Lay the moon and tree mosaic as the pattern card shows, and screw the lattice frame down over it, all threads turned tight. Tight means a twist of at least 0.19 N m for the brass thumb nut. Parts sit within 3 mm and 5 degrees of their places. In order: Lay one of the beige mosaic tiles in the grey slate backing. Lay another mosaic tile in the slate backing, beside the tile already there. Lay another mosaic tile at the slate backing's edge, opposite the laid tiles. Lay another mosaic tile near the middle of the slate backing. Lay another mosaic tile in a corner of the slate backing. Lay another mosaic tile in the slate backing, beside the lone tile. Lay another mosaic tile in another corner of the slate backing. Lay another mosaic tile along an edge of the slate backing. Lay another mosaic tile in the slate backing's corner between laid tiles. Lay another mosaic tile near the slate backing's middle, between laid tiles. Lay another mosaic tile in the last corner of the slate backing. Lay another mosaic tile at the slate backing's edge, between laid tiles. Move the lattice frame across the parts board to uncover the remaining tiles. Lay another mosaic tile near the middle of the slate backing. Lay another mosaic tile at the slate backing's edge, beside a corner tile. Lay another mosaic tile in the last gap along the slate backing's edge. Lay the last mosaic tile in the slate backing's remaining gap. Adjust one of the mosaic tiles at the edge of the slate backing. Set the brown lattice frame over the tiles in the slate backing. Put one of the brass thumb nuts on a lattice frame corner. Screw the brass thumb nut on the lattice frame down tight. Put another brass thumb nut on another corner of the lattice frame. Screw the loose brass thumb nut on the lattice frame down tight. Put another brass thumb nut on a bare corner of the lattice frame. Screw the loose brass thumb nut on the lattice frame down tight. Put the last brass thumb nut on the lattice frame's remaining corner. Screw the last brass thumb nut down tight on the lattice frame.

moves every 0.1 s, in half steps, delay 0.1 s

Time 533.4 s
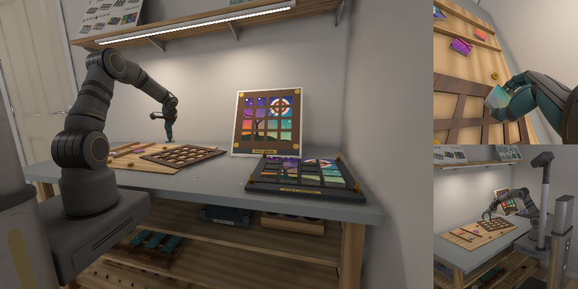C512 R447545510500600501488499599043t513511604i518566605m503567605e420468420

R631500396498562499500
R631500396498562499500
R631500396498560499500
R629500398500560500500
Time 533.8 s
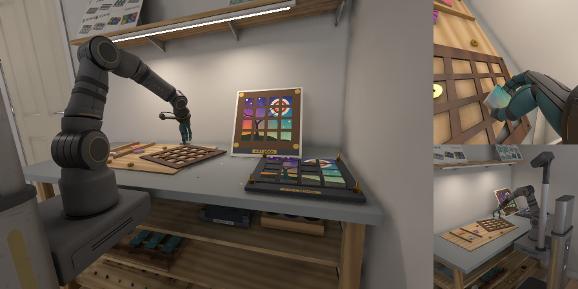C512 R470545492500600500525500597043t513511604i518566605m503567605e421464411

R631500398500560500500
R631498398500562500500
R631500396498562499500
R629500396498562499500
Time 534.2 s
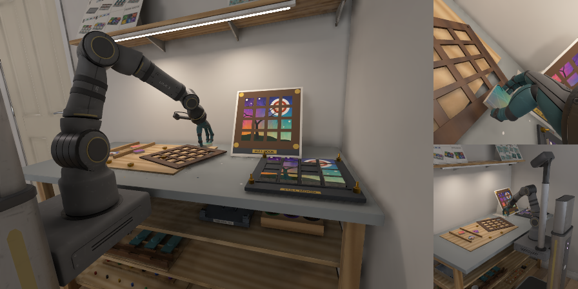C512 R495545471499600501563500578043t513511604i518566605m503567605e423463408

R629500398498562499500e519512524
R631498398498562499500e524518533
R630500400499560498500e530526541
R631500398499560498500
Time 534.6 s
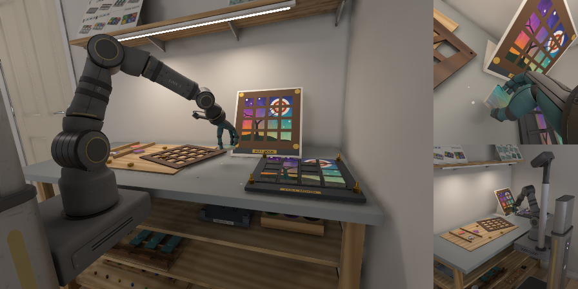C512 R515545455499600500585501553043t513511604i518566605m503567605e428466412

R629500398499560498500
R629498398500562500500
R629500398500562500500
R631500398501562498500
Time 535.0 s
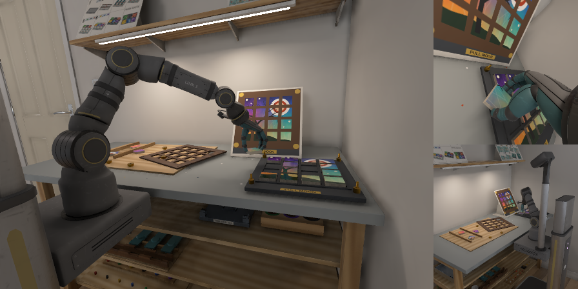C512 R540544434499600500599501514043t513511604i518566605m503567605e438474420

R631502398499562498500
R631506398499562498500
R625514403499560498500
R607528417501550498500
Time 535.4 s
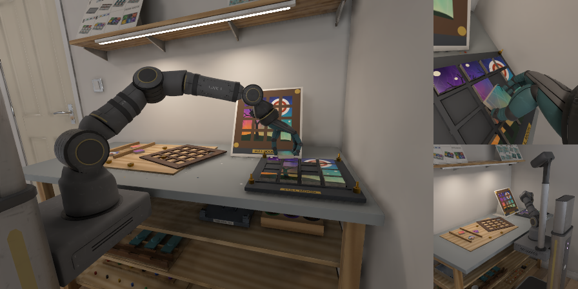C512 R560545418500600500598500481043t513511604i518566605m503567605e456490422

R581538437501538498500
R547532463501522498500
hold
hold
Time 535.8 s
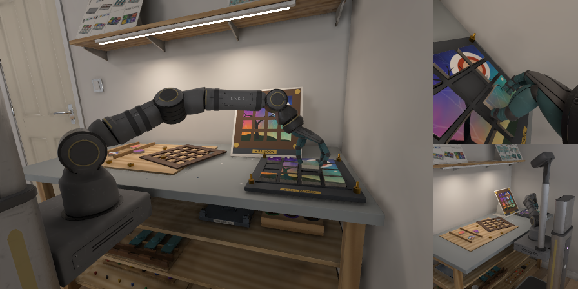C512 R571550409500600500593500464043t513511604i518566605m503567605e467502416

hold
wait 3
R499498504
hold
hold
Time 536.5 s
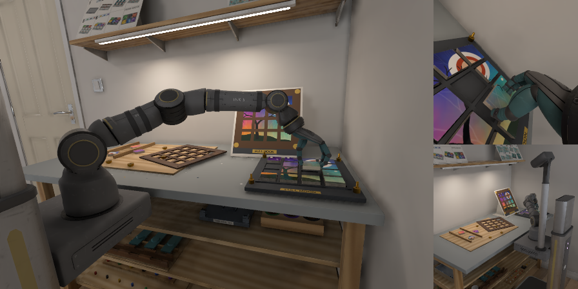C512 R571550409500600500593500464043t513511604i518566605m503567605e466502416

hold
R493502502499500502500
R489508503
R489518503
R493528502
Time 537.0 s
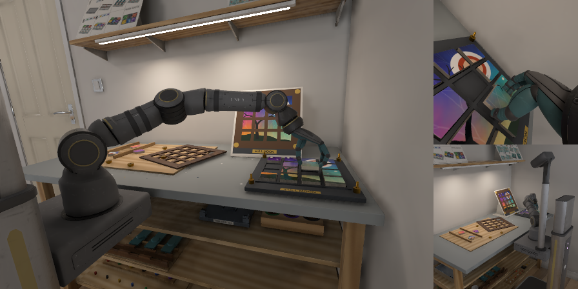C512 R570551410500600500593500464043t513511604i518566605m503567605e466502417

R498530501
R499528502
hold
hold
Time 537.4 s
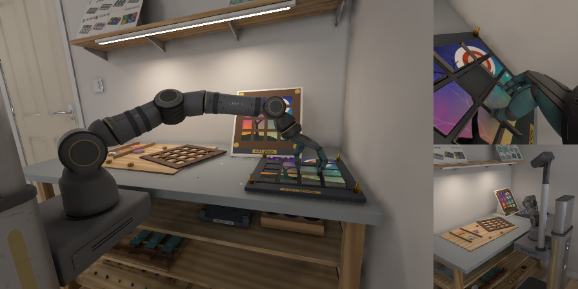C512 R569555410500600500593500464043t513511604i518566605m503567605e466503418

R500514500
hold
hold
R500504500
R500494500
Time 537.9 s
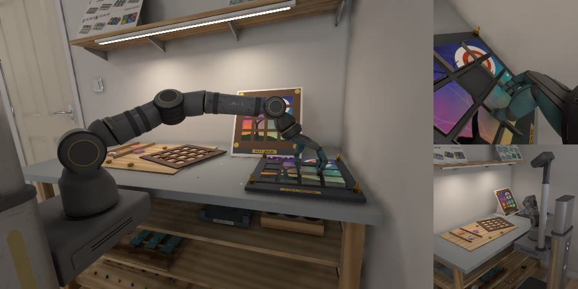C512 R569555410499600500593501464043t513511604i518567605m503567605e466503418

R500484500
R499476502
R499478502
hold
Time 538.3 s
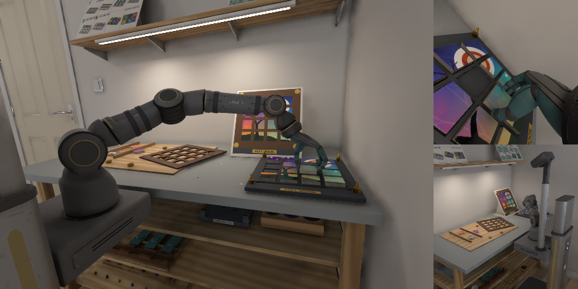C512 R569553410499600500593501464043t513511604i518566605m503567605e465502418

hold
hold
R509502496
R516506494501500498500
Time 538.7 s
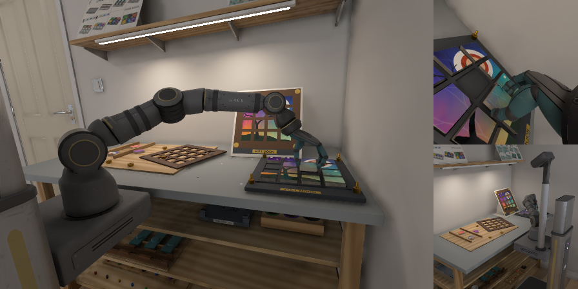C512 R569552410500600500593500464043t513511604i518566605m503567605e466502417

R516512494
R507516496
R502520499
R500522500
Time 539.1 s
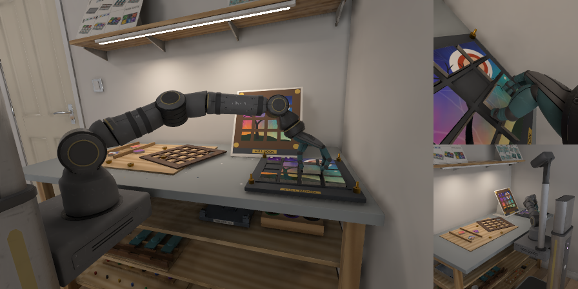C512 R571555409500600500593500464043t513511604i518566605m503567605e467504416

R500516500
hold
hold
hold
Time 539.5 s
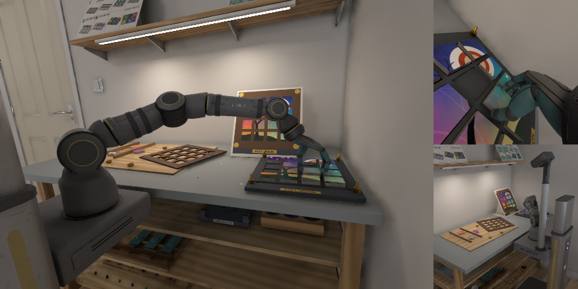C512 R571556409501600500593499464043t513510604i518566605m503566604e467504416

R500496500
R500486500
R500478500
R500472500
hold
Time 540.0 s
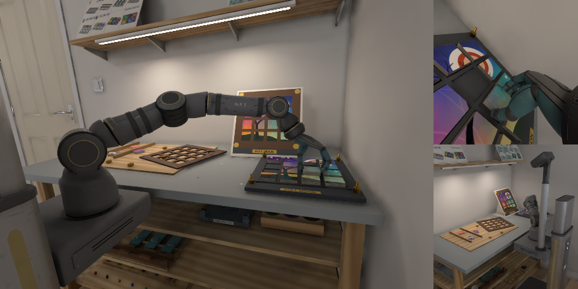C512 R571554409501600500593500464043t513510604i518566605m503566605e467504416

R498488499
hold
hold
hold
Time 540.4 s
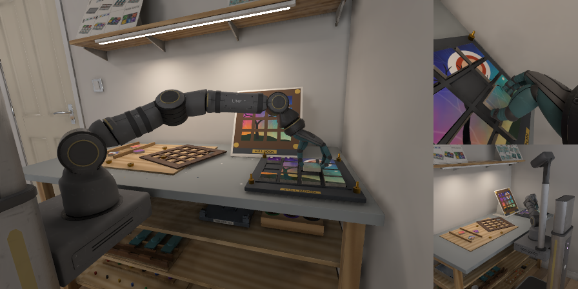C512 R571552409500600500593500464043t513510604i518566605m503566605e467503416

R493502504
R485506508499498502500e489496520
R485512508
R490518506
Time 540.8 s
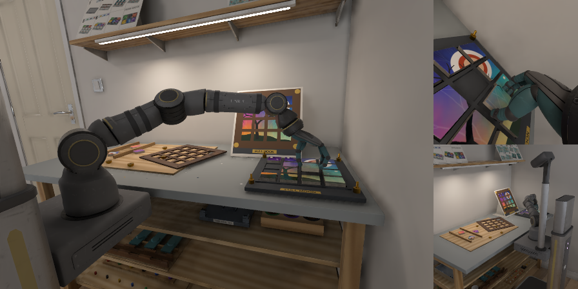C512 R569553410500600500594500465043t513510604i518566605m503566605e466502418

R498522501
R499522502
R500516500
hold
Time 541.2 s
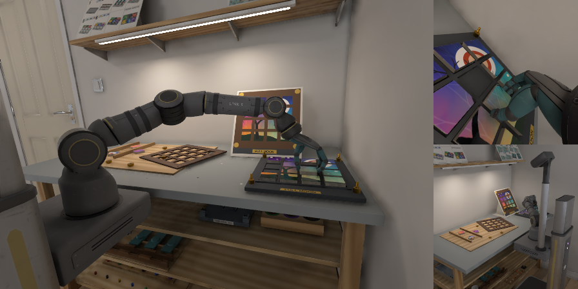C512 R569555410500600500594500465043t513510604i518566605m503566605e466503418

hold
hold
R500504500
R500494500
R500484500t499513499i499492499m501496500
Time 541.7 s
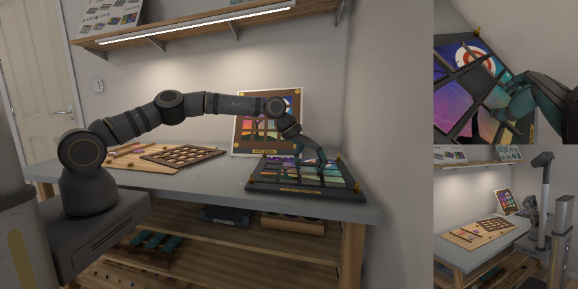C512 R569555410499600501594501465043t514510604i518566605m503566605e466503418

R499476502
R499478502
hold
hold
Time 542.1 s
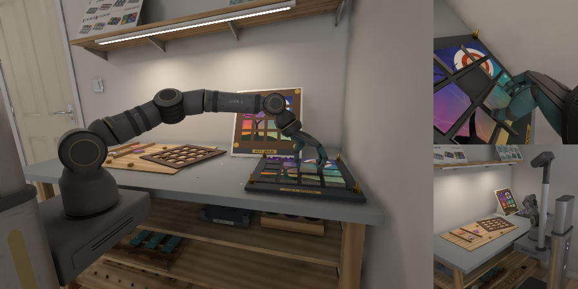C512 R569552410500600500594500465043t512510604i518566605m504567606e465502418

hold
R506502500501504498500
R511506499501506498500
R509512498
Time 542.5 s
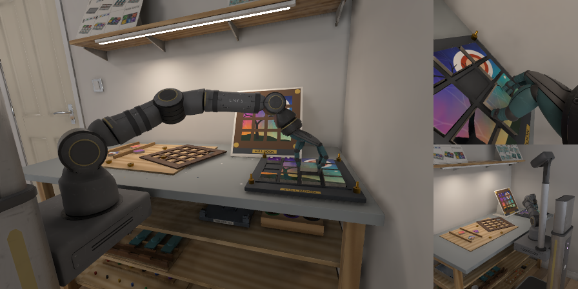C512 R570553410500600500593500463043t512510604i518566605m504567606e466503418

R504516499
R501518498
R500520500
R500516500
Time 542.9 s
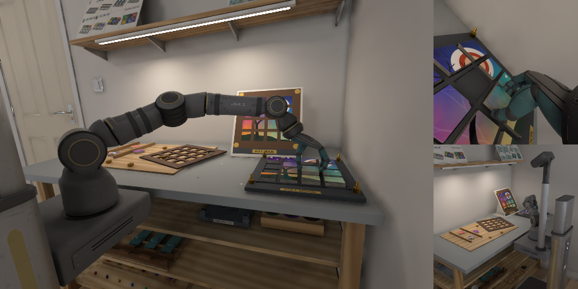C512 R570556409500600500593500462043t512510604i518566605m504567606e467504418

Rt502513499m500495499
hold
hold
Rt500507500i500496500m500498500
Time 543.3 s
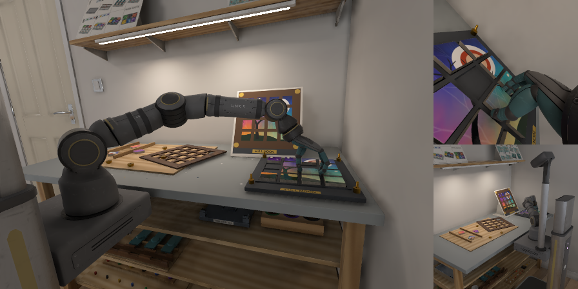C512 R570557409501600500593500462043t513510605i518566605m504566605e467505418

Rt499500500i501500500m500501500
Rt500499500i500501500
Rt500499500i500502500m500502500
Rt500498500i499502500m500503500
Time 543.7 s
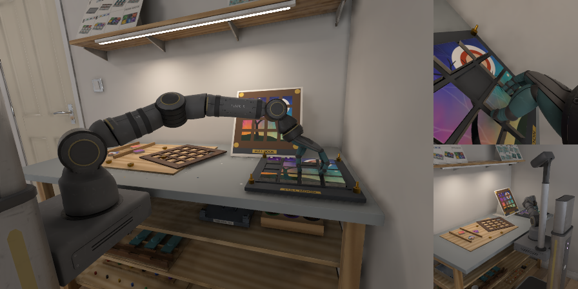C512 R571557409501600500593500462046t513509605i518568606m504567605e467505418

Ri500502500
Rm500504501
Rt500497500i500501500
Rm500505501
Rt499496499m500505500
R500498500i500501500m500506500
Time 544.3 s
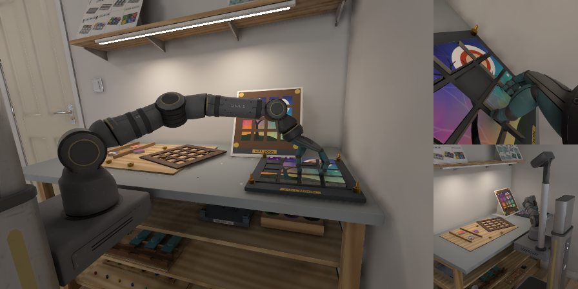C512 R570557409501600500593499462047t513509605i518569606m504567605e467505418

R500496500
R500484500t499495500m501506501
R500462500
R490446514500498500500m501505500
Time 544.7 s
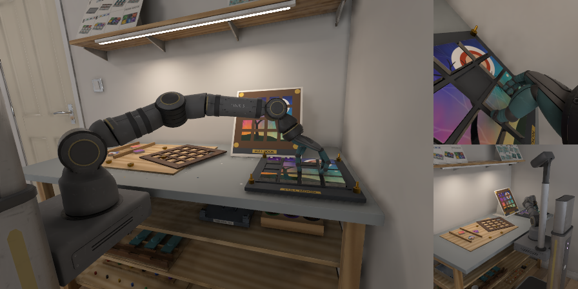C512 R571554409501600500593500462052t512506604i518570606m504572606e466504417

R475444539500492500500t500499500i500501500m500502500
R451456574500484500500t501503500m499498499
R431476604500476500500m499496500
R414490622500472500500t501503500
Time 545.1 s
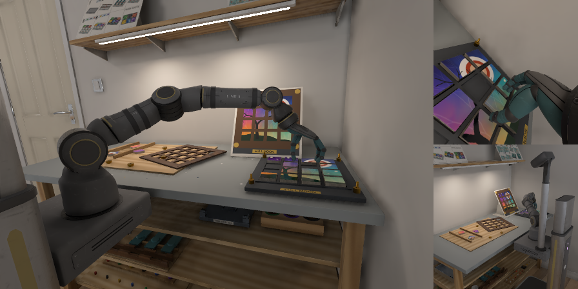C512 R566546417501600500595499468053t512506604i518570606m504573605e459496423

R403498629499470502500
R397500628499470502500e406460549
R394500625499470502500
R391498620500472500500
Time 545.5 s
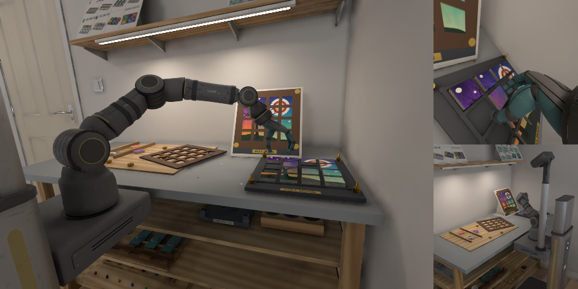C512 R549546440501600500599499486050t513508604i518570606m504570606e443488433

R388498617499472502500
R385500614499474502500
R381500611499474502500
R378500606499474502500
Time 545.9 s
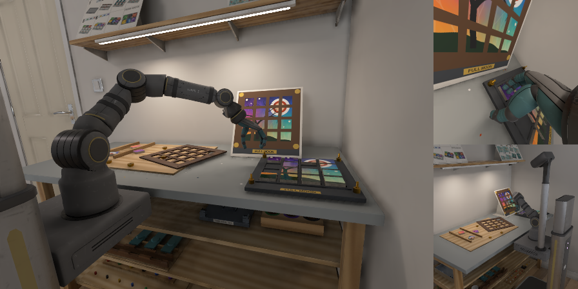C512 R526546463501600500600499504050t513508604i518570606m504570606e427483436

R375498603500474500500
R374500599500476500500e417490502
R371500596499476502500e417496501
R367500593499476502500
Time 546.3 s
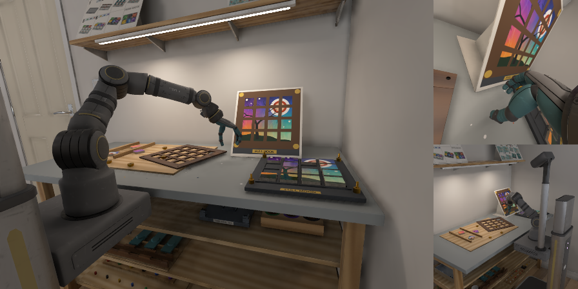C512 R507546479501600500598499518050t513508604i518570606m504570606e412481437

R365500588499478502500
R362500583500478500500
R360500581500480500500
R359500576499480502500
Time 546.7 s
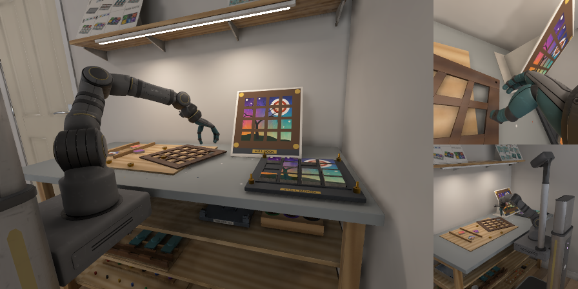C512 R483546495501600500595499531050t513508604i518570606m504570606e398481435

R356500573499480502500
R355500569499480502500e435518487
R352500564500482500500
R351498560502482501500
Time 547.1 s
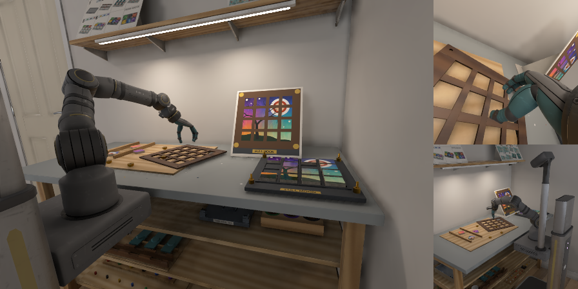C512 R458546508501600500591499542050t513508604i518570606m504570606e387484433

R349500555501482502500
R348500550499482502500
R346500548499484502500
R345504543500484500500
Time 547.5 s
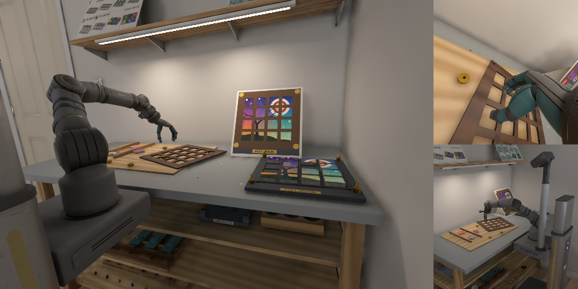C512 R431546518500600500585499552050t513508604i518570606m504570606e378488431

R345510539500484500500
R357522530500486500500
R384532523499488502500e469540500
R422532512
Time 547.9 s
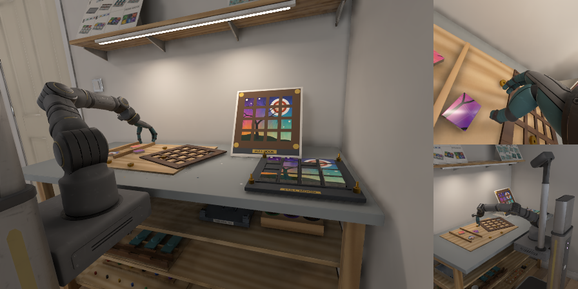C512 R404548525501600500580499559050t513508604i518570606m504570606e372494430

R461520506
R487506503502498501500
hold
hold
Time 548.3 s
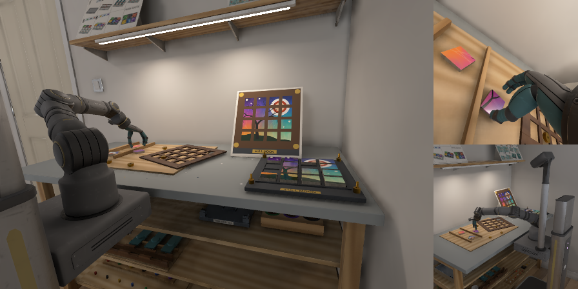C512 R396552526500600500579499561050t513508604i518570606m504570606e370496430

hold
hold
R504500499
R505500497
R505498497
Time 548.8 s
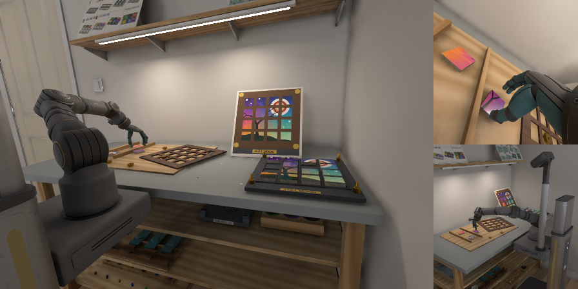C512 R397552526500600501579499562050t513508604i518570606m504570606e370496430

hold
hold
hold
R501514496498498501500t500498501i500503500m500503500
R500528494t500496501i500504500m500504500
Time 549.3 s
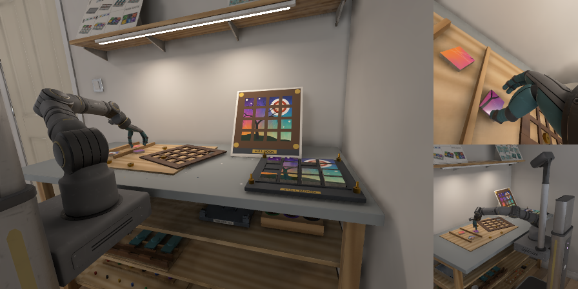C512 R397552526500600501579499562050t513508604i518571606m504570606e370496430

R500538494t500497500
R501538496
R501526498
hold
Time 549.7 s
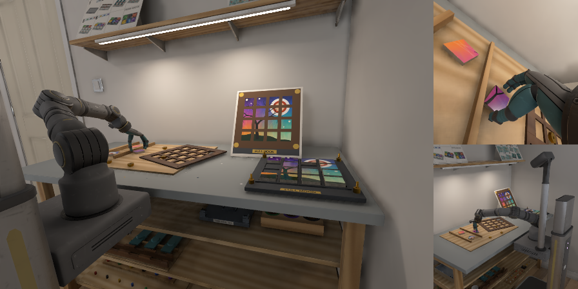C512 R397558525500600500578500562057t513504605i518574606m504574606e369498430

hold
hold
Rt500503500i500498500m500497500
Rt500505500i500496500m500495500
Rt500505500m500495500
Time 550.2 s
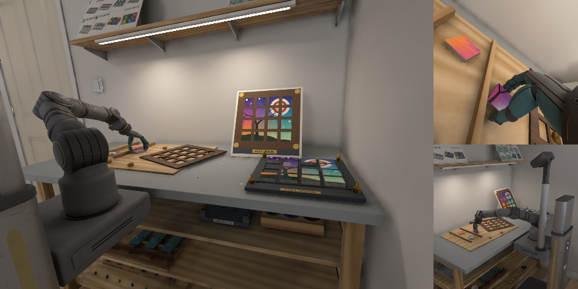C512 R397559525500600500578500562053t513507604i518572606m504572606e369498430

Rt500505500i500496500m500495500
Rt500505500i500496500m500494500
Ri500496500m500494500
Rt500499500i500495500m500500499
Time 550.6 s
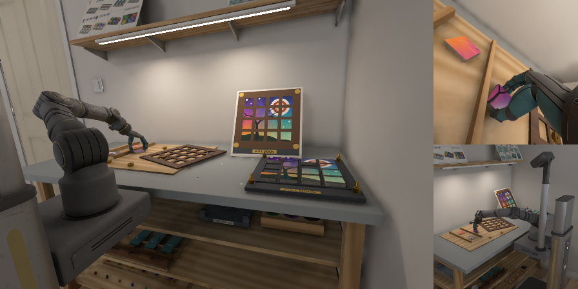C512 R397559525500600500578500562045t513510605i518568606m504567606e369498430

Rt500503500i500499500m500499499
Rt500508499i500497499m500497499
Rt501514498i500495499m500495499
R502496501i500493499
R502476501t500513498i500492499m500494499
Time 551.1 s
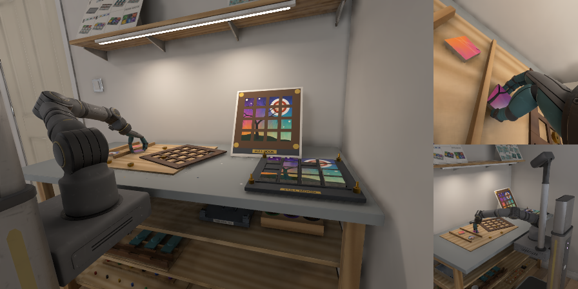C512 R397559525500600500578500562043t513511604i518567605m504567605e369498430

R507452498500496500500t500512499
R529428485502478501500
R558420468502456501500
R598440443500426500500
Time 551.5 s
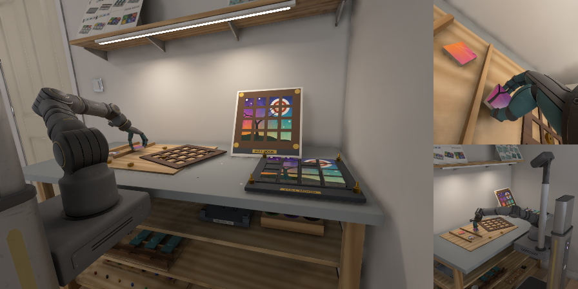C512 R401549523500600500571500571043t513511604i518567605m504567605e372489426

R625472428498406501500
R628496425498402501500
R618498430500408500500
R611492434502412499500
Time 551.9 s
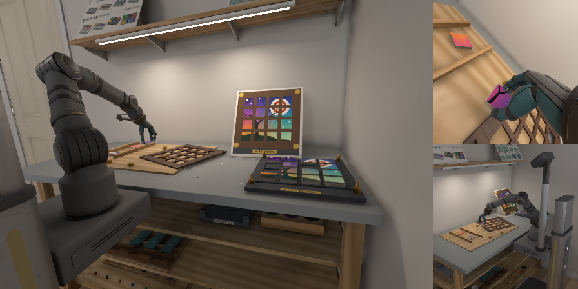C512 R419546512499600499529502596043t513511604i518567605m504567605e399467416

R613492435502412499500
R617492436502408501500
R624496432501402502500
R634496426501394502500e568532554
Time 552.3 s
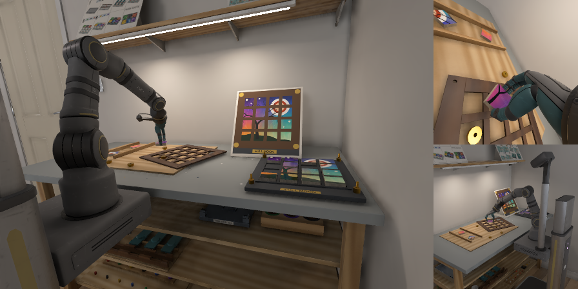C512 R439545500501600499476501597043t513511604i518567605m504567605e417465414

R644498420499388502500
R644500419499386502500
R627502426498400501500
R601502438497422503500
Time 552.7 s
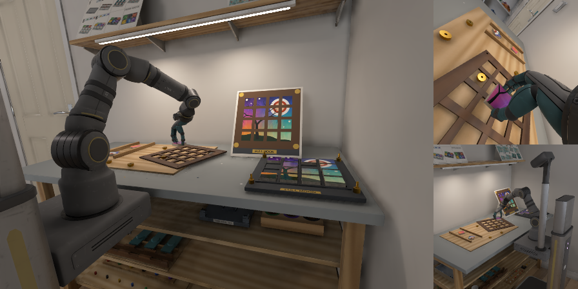C512 R463545486501600501421500561043t513511604i518567605m504567605e431474425

R562500461498452501500
R530500481498476501500
R508500494
hold
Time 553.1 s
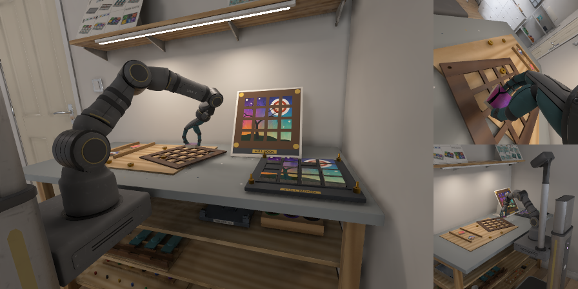C512 R473545480500600501407500536043t513511604i518567605m504567605e438480427

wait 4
R499500502
hold
hold
hold
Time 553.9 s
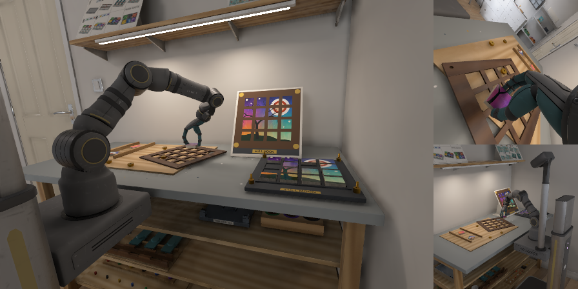C512 R473545480500600500407500536043t513511604i518567605m504567605e438480428

hold
B499496500
B498487500
B496476500
Rt501513498 B494465500
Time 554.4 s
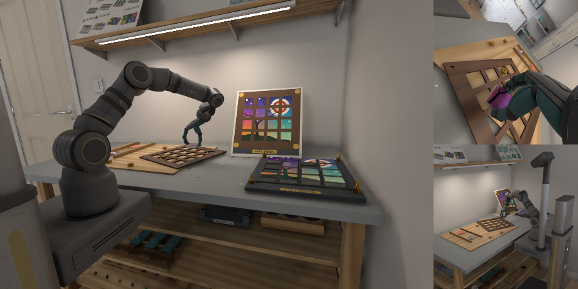C512 R476545478500600500407500536043t513511604i518567605m504567605e442480425

B492456500
B491447500
B490440499
B489435499
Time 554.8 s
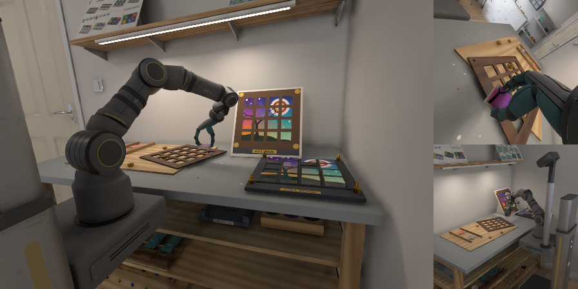C512 R492545468500600500407500536043t513511604i518567605m504567605e460480414

B488432500
B488430500
B488430500
B489433500
